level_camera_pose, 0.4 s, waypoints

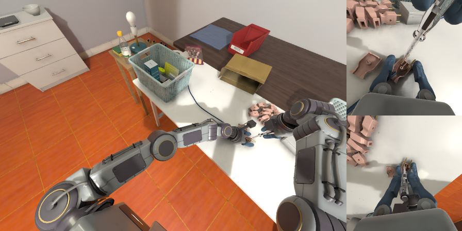R 382 444 175, 6 100 5, -8 6 -100, 12. L 365 543 180, 88 47 -8, -9 0 -100, 38. Base. Camera 558, 0 87 50, 100 0 0
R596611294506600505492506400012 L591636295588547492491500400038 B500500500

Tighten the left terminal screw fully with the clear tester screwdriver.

R594611293504600504415505448000 L591636295588547492491500400030
